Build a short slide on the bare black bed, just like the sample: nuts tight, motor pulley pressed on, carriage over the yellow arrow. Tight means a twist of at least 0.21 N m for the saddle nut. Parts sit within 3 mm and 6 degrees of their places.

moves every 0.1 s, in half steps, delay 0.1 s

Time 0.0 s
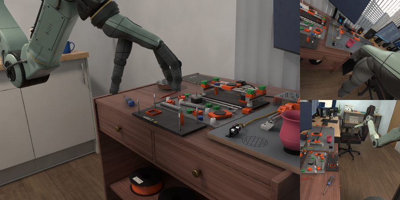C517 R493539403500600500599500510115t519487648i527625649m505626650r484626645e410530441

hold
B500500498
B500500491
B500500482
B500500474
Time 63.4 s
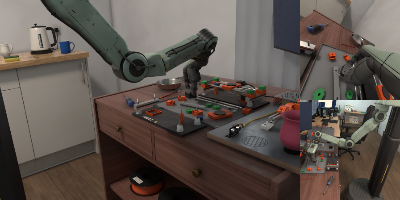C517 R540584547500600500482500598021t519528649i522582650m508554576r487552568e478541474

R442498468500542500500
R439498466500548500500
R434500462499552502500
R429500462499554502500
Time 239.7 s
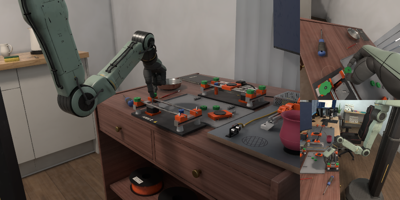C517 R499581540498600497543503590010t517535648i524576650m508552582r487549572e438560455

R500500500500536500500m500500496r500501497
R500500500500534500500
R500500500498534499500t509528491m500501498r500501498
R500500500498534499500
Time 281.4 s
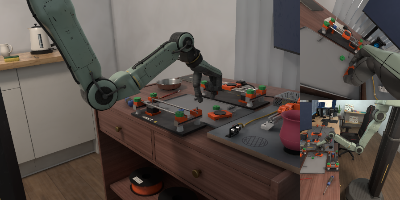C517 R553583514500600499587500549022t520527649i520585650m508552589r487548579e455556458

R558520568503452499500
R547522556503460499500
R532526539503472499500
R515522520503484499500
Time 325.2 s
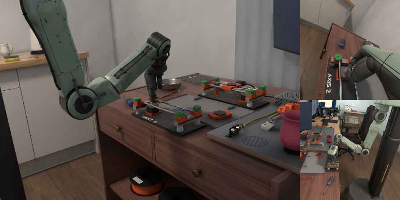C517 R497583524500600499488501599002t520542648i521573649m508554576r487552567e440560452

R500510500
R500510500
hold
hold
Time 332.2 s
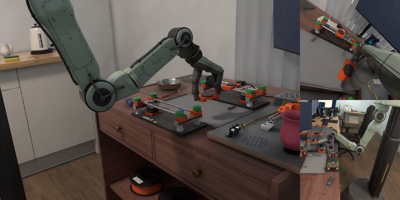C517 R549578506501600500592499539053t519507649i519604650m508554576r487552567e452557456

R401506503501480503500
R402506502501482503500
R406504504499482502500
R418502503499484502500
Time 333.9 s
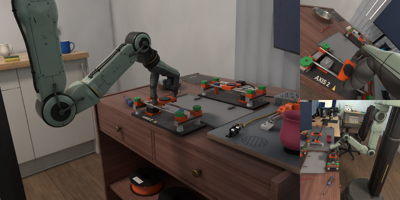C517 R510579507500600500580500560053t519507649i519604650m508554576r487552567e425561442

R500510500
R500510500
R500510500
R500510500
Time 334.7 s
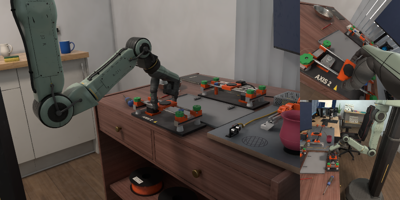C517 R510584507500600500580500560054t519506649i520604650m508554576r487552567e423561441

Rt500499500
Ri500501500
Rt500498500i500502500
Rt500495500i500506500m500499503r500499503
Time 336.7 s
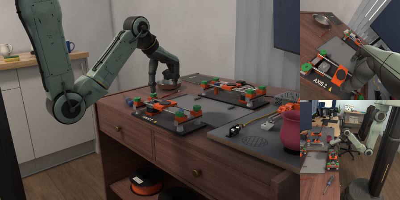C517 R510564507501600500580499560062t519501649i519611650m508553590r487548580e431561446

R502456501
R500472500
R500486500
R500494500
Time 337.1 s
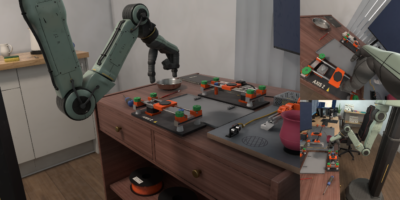C517 R510556507500600500580500560062t519501649i519611650m508553590r487548580e438560451

hold
hold
hold
hold
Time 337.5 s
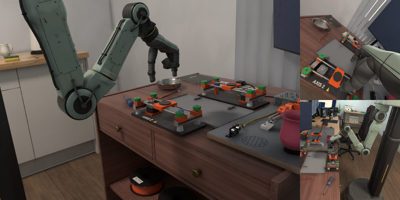C517 R510556507500600500580500560062t519501649i519611650m508553590r487548580e439560451

hold
hold
hold
hold
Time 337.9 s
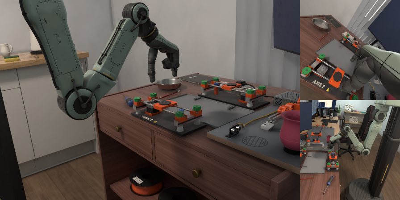C517 R510556507500600500580500560062t519501649i519611650m508553590r487548580e439560451

done
